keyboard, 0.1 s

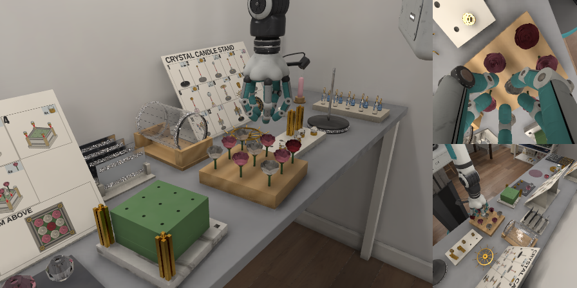R 111 267 763, 0 100 -1, -62 0 -78, 36, tips 0 -26 146, 25 -8 146, 15 21 146, -15 21 147, -25 -9 147. Base. Camera 431, -1 41 91, 100 3 0

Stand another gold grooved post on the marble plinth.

> d14 r2 w26
